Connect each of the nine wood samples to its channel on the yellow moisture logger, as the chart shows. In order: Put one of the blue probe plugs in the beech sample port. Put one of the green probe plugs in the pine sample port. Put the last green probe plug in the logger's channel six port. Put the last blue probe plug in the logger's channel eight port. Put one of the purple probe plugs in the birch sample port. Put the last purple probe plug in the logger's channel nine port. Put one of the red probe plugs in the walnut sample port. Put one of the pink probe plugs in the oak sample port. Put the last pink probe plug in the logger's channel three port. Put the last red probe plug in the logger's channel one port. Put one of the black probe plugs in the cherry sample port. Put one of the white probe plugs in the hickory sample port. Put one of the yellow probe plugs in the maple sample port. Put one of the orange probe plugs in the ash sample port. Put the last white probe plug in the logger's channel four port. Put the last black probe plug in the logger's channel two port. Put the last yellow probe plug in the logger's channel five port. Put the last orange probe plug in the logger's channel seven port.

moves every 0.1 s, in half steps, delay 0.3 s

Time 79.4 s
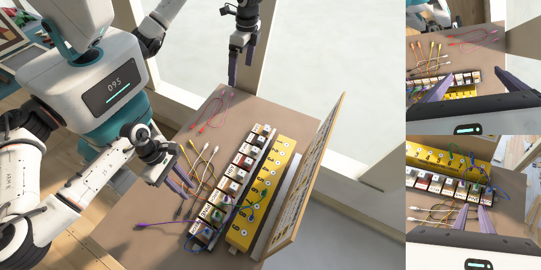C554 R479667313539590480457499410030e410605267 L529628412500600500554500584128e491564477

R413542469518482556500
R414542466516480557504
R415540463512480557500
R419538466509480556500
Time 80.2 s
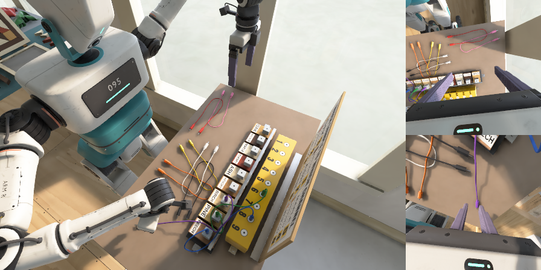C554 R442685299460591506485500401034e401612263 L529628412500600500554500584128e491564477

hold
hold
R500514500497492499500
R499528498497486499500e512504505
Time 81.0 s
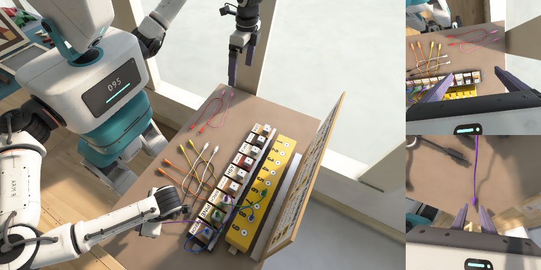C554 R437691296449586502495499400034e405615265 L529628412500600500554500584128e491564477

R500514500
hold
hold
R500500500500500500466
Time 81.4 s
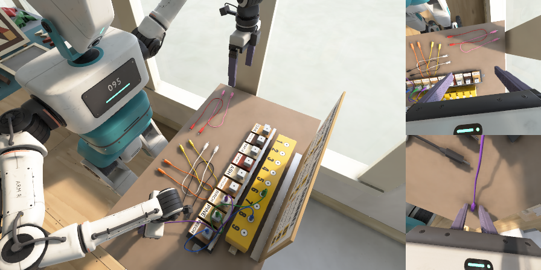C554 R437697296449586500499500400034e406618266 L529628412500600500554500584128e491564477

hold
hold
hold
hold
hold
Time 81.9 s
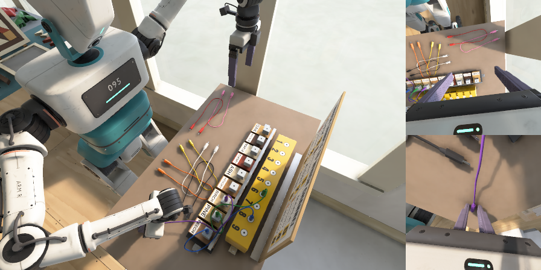C554 R437697296449586500500500400015e406619266 L529628412500600500554500584128e491564477

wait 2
R500480500
R503456501499500498500
R512430501500502491500
R526414498501504484500e480452488
R554418496500508470500
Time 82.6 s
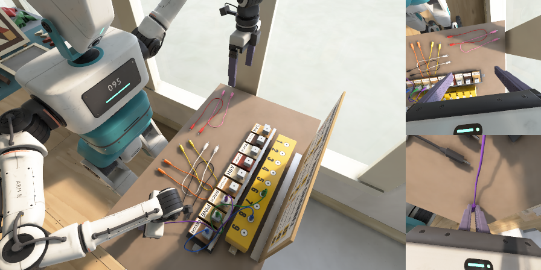C554 R437696296449586500500500400012e406618265 L529629412500600500554500584128e491564477

R583430495498512458500
R597438492495512453500
R602438492494512451500
R604438491495512448500
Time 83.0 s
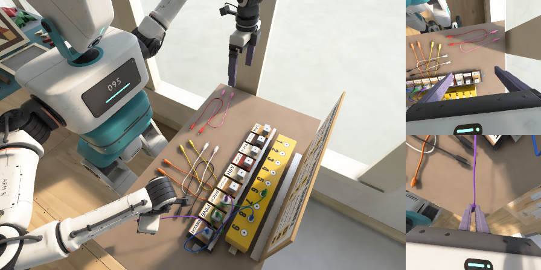C554 R442681296458591501497500400012e402609263 L529628412500600500554500584128e491564477

R607440489494512446500e487476498
R611444487492514446500
R612450486489514445500
R612460486487514441500
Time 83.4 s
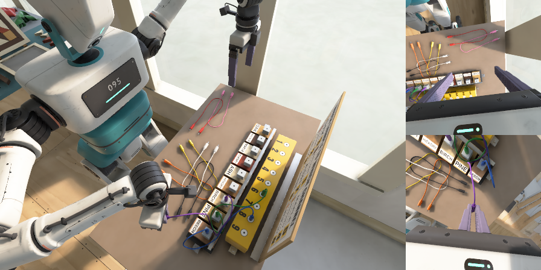C554 R466666294497600500487500401012e399604262 L529629412500600500554500584128e491564477

R612468486484514440500
R611474484484514443500
R610484485484514443500
R601506485483514446500
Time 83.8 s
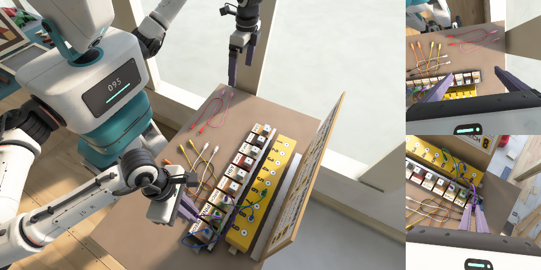C554 R490655291537592490476499403012e399602262 L529628412500600500554500584128e491564477

R589530489483512450500
R566558492488508464500
R541578496491504478500
R521574498494502489500
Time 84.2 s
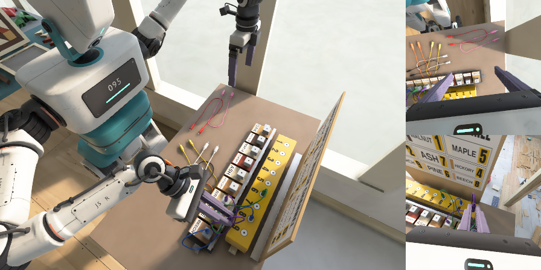C554 R513651288569568475466500406012e404608264 L529628412500600500554500584128e491564477

R509560500
R502534499499500498500
R497514499
R497504499
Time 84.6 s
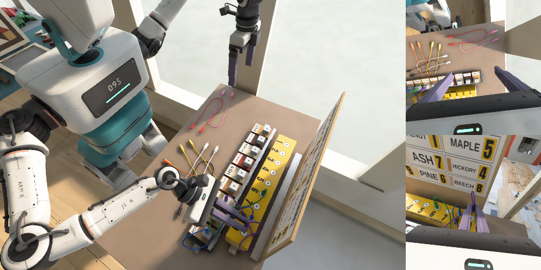C554 R524665286579552467462500408012e408621267 L529628412500600500554500584128e491564477

hold
hold
hold
R489506501
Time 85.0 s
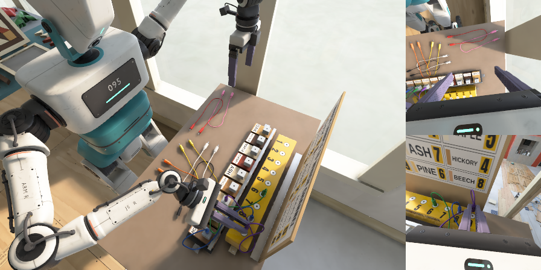C554 R524669286579551467462500408012e408624268 L529628412500600500554500584128e491564477

R480510504
R483514502
R496516502
R512510496
R520502492
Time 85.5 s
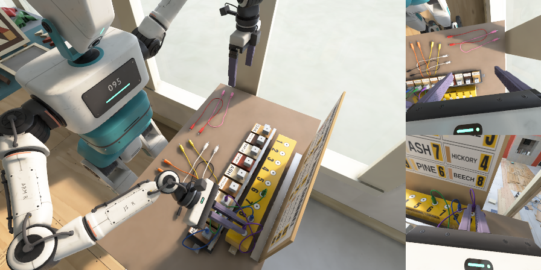C554 R522670286579551467462500408012e407624267 L529629412500600500554500584128e491564477

R515498494
hold
hold
R500506500
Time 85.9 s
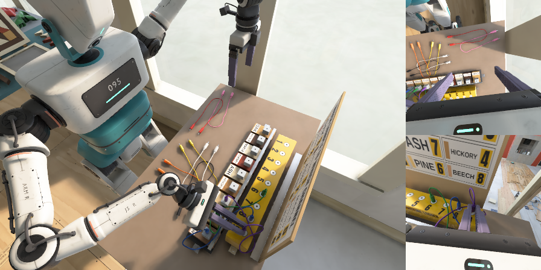C554 R523672286579551467461500408012e408626268 L529629412500600500554500584128e491564477

R500514500e503498501
R500518500e504502503
R502516499
R502516499
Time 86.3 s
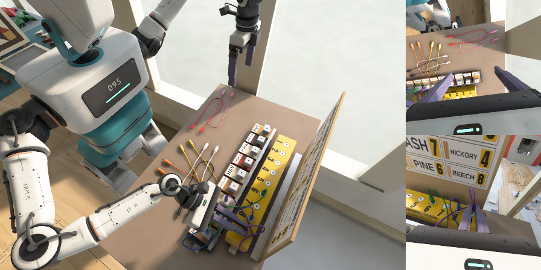C554 R524673286579551467462500408012e408626268 L529628412500600500554500584128e491564477

hold
hold
hold
R502514499501500502500
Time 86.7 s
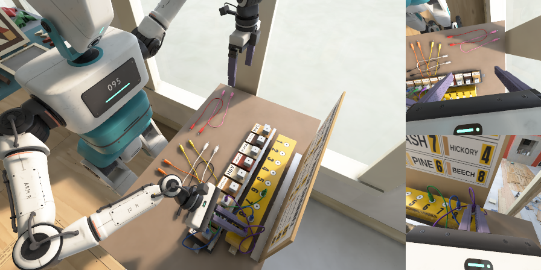C554 R524675286580551467462500408012e408626268 L529628412500600500554500584128e491564477

R502524499502500504500
R502530499
R502536499
R502536499503500505500
R499526498
R499520498503500505500
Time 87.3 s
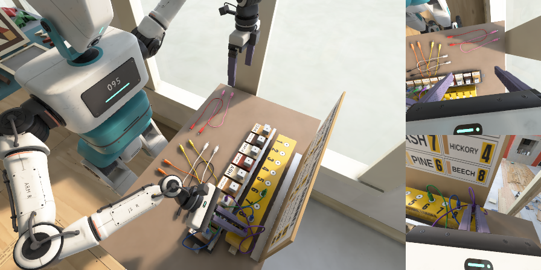C554 R524676286580550467461500408012e408627269 L529628413500600500554500584128e491564477

R500510500
R500502500502500504500
R500494500
hold
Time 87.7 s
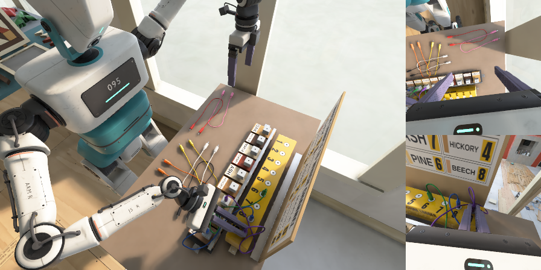C554 R524677286580550467462500408012e408628269 L529628413500600500554500584128e491564477

R500492500
hold
hold
R500498500
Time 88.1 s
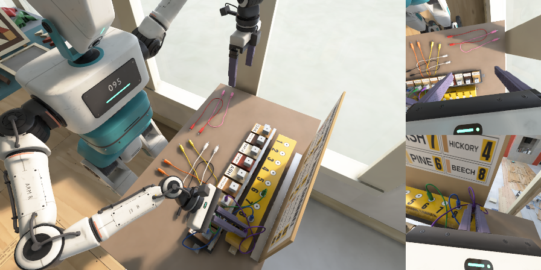C554 R524677286579552467462500408012e408627268 L529629412500600500554500584128e491564477

R500500500499500498515
R500502500
hold
hold
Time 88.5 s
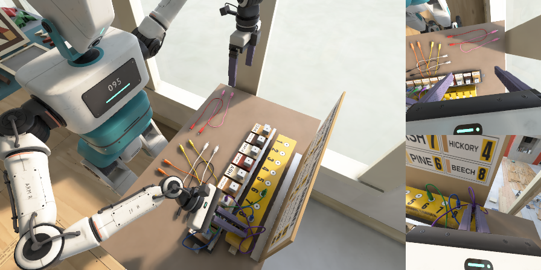C554 R524677286579552467462500408012e408627268 L529628412500600500554500584128e491564477

hold
hold
hold
hold
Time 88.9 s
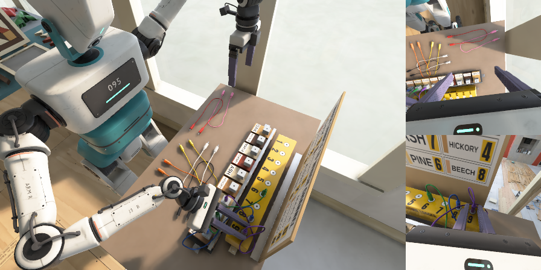C554 R524676285579551467462500408027e408627269 L529628412500600500554500584128e491564477

R485486506
R471470513
R453450518
R441438525
R435426523501504502500
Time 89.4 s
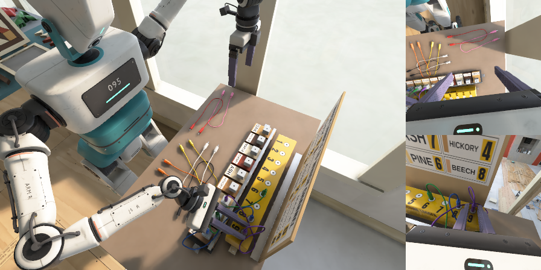C554 R523676286579551467462500408027e408627268 L529629412500600500554500584128e491564477

R435428518504512507500
R434452503508528516500
R430480492513542525503
R427500486517548527500
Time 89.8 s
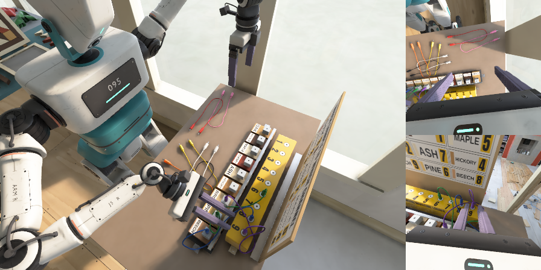C554 R511663291579551467461500408027e401621264 L529628412500600500554500584128e491564477

R425506486521552527500
R423508486522552525500e529484512
R425508490526552523500e515462503
R427506491526552520500e504448500 Le501504502
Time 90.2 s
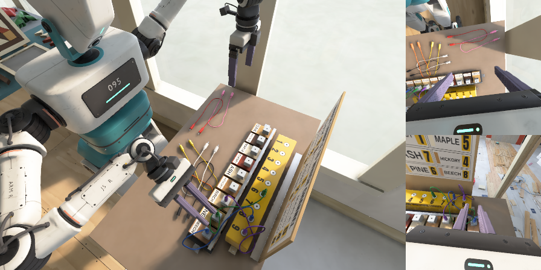C554 R496656290560565454438501421030e406615265 L529629412500600500554500584128e491564477

R427504491528552519500e491442496
R430506492531550515500e477446492
R435506492532550510500e465452489
R439504491533552507500e459472487
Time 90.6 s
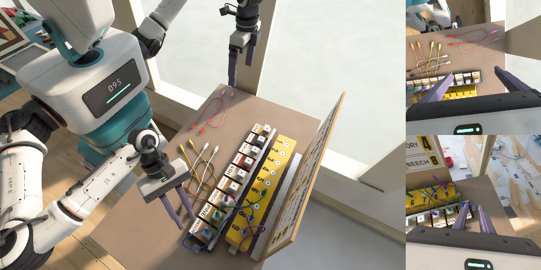C554 R482658288533580450416501446030e409608266 L529629412500600500554500584128e491565477

R443502491532552506503
R448502491532550501500
R451504489533548498500
R455502488532548497500
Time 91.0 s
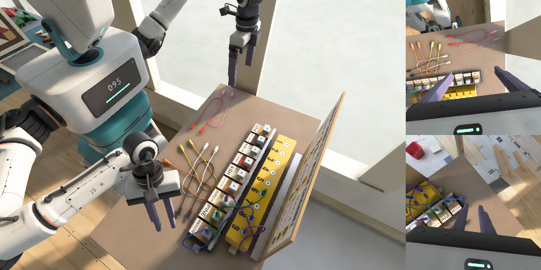C554 R465659286505594465401501486030e402599264 L529629412500600500554500584128e491565477

R459502486530550493500
R461502487530550489500
R463500486529548487500
R465498485528548485500
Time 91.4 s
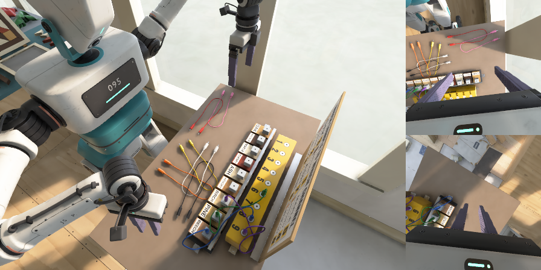C554 R454659284498599489403500524033e388602260 L529628412500600500554500584128e491565477

R469500485526546484500
R475500486519538485500
R484498491512526489500
R493500495506514494500
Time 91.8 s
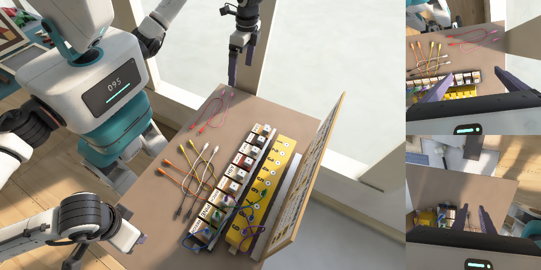C554 R446659280508599511419500558033e369606259 L529628412500600500554500584128e491565477

R497500499
R500500500
hold
hold
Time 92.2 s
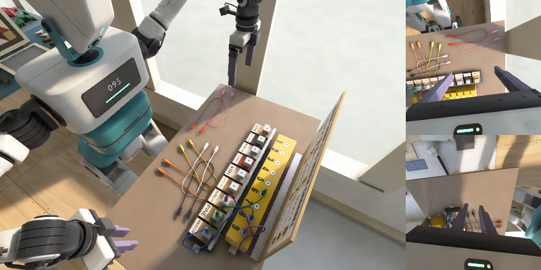C554 R443659278519596518433500574033e356607261 L529628412500600500554500584128e491565477

L500502504
L502504512500502500500
L502510526500506500500e490506519
L502516538499508498500e484510529
L499522546497510499500e480518540
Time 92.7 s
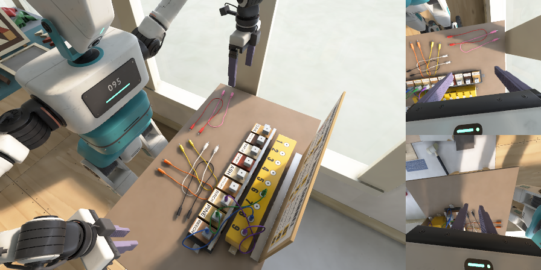C554 R443659278519596518433500574033e356607261 L529629412500600500554500584128e491565478

L498530551496514502500e479528545
L491540552496520502500e478536548
L484550547495526503500e479546550
L477558537493530504500e480554549
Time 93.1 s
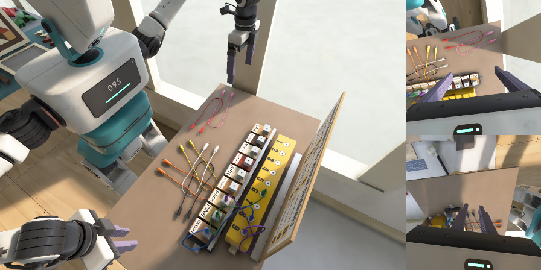C554 R443659278519596518433500574033e356607261 L529632420501600499558500581128e488568484

L467566524491536505500e483562545
L461570507488542504500e490570537
L452570487486548503500e495576530
L445568468483554502500e502574517
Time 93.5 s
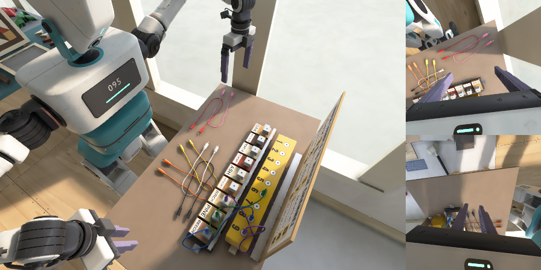C554 R443659278519596518433500574033e356607261 L527641429499600495570505571128e484578495

L441564452483560502500e513580507
L440556441481562499500e521578498
L436546434480562497500e523570488
L436534430481562494500e529562482
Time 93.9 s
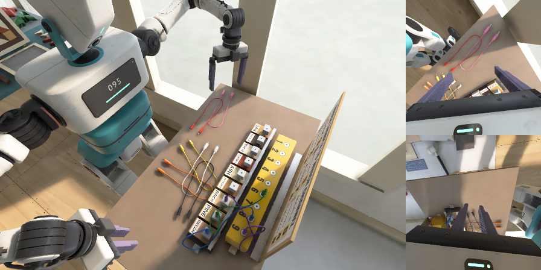C554 R443659278519596518433500574033e356607261 L516658428492598485592513537128e482595502

L437528432483560493500e529556478
L442518438483556493500e530544471
L447514447485550492500e526530473
L454508456487542493500e523526474
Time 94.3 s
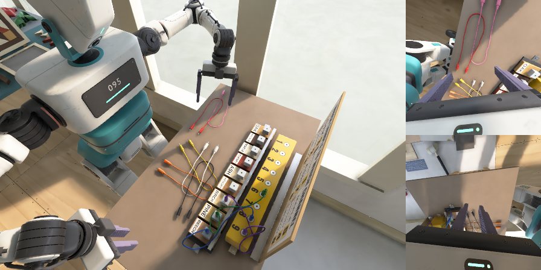C554 R443659278519597518433500574033e356607261 L502668414485596477599513489128e487610500

L463504468490534494500e518516479
L473502478493524495500
L485502488496514497500
hold
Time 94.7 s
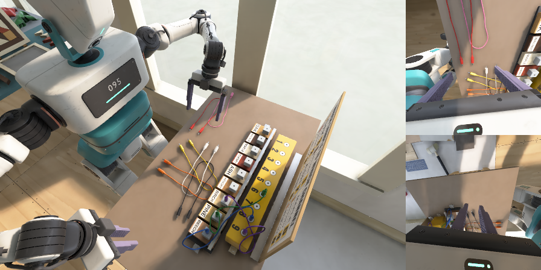C554 R443659278519597518433500574033e356607261 L491671402481594473587504451128e493619494

L500500500
hold
hold
L504512503496500502480
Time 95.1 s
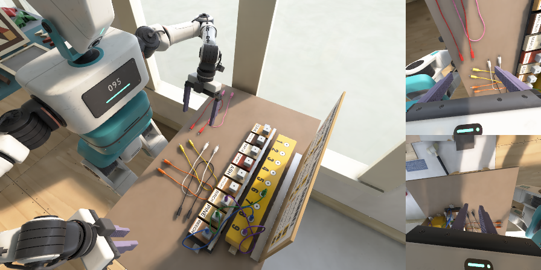C554 R443659278519597518433500574033e356607261 L487672399480594473580500441128e495621491

L505526504493500504460
L504536507489498506460
L505540509489498508460
L506540508489500508460
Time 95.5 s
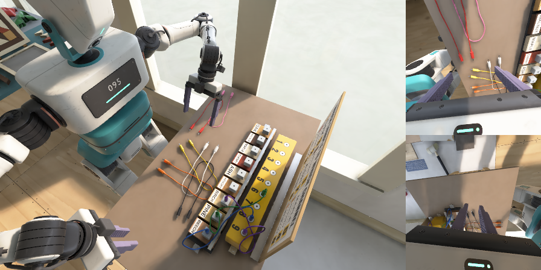C554 R443659278519596518433500574033e356607261 L487674399479593471581500441128e495620492

L506538508490500507460
L506534508491500505471
L506530508491500505500
L505518504
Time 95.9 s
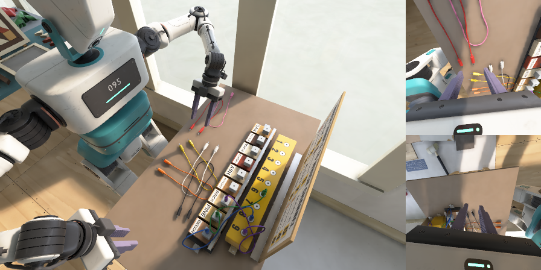C554 R443659278519596518433500574033e356607261 L488681400474590464581500441063e489615498

hold
hold
hold
L499512498500498500500
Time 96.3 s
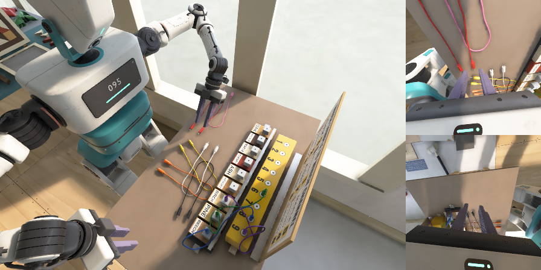C554 R443659278519597518433500574033e356607261 L490687402471586459581500441034e487613499

L498526496500496500500
L498536496
L499536498500498500500
L497532499
L500526500
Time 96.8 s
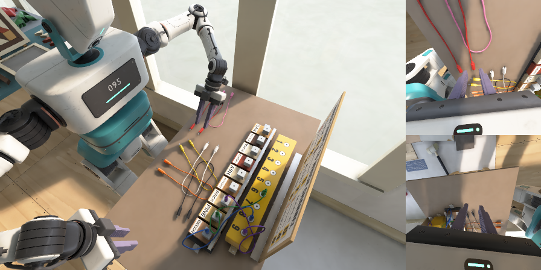C554 R443659278519597518433500574033e356607261 L489690401471587459582500442034e488615499

L500514500
L500504500
hold
L500504500500500500466
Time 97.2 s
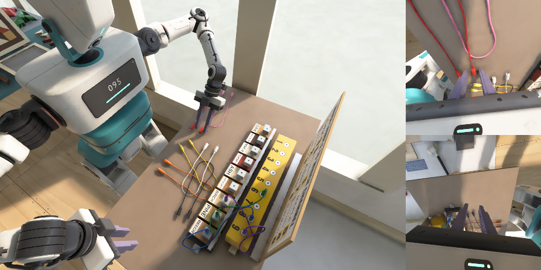C554 R443659278519597518433500574033e356607261 L489697401471586459582500443034e488618498

hold
hold
hold
hold
hold
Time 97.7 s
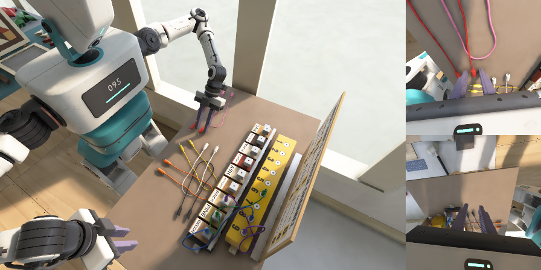C554 R442659278519597518433500574033e356607261 L489697401471586459582500443034e488618498

hold
hold
L500480500
L504458498502502499500
L518444495511516492500
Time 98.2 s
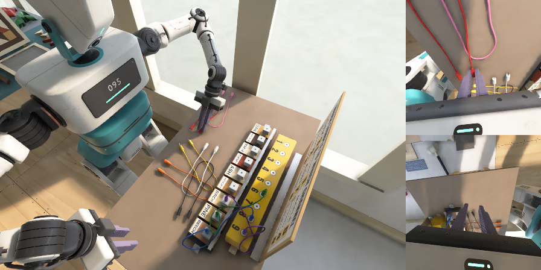C554 R442659278519597518433500574033e356607261 L489697401471586459582500443011e488618498

L535444493520530483500
L550458492527540474500
L559472492529544469500e563556410
L560476489528544467500
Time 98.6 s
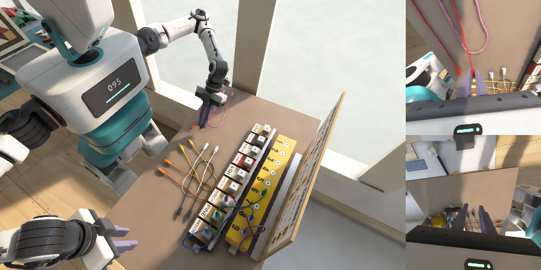C554 R442659278519597518433500574033e356607261 L490690401472589463579500439011e489618497

L561476488524546465500
L563478487521546462500
L564478484515546460500e534482444
L563476483513546459500e529462464
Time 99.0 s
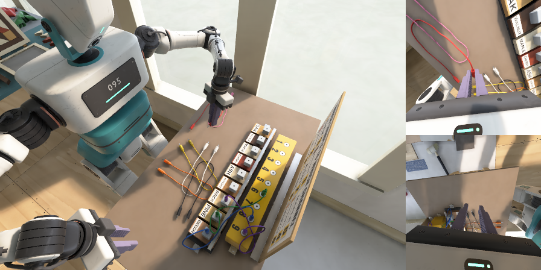C554 R443659278519597518433500574033e356607261 L502682399484598489557499418011e502629480

L565474482508548460500e518464479
L566476479505548461500e509474495
L564476475502548461500
L563476474497548461500
